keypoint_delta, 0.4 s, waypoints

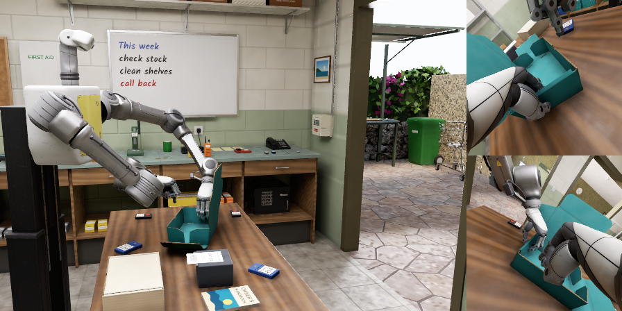R -264 492 1634, 32 94 11, 95 -32 4, 0, tips 23 51 88, 19 55 136, 6 47 85, -11 44 77. L -139 578 1687, 0 100 0, 11 0 99, 9, tips 18 -45 131, 25 -70 135, 7 -71 135, -12 -71 131. Base. Camera 619, 0 17 98, 100 0 0

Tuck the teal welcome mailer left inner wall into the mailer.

R519505517498500503498500504t500497499i500496499m501500496r500499495 L500501500499499491501499509t496478490i498520493m500507497r500504498 B500500500
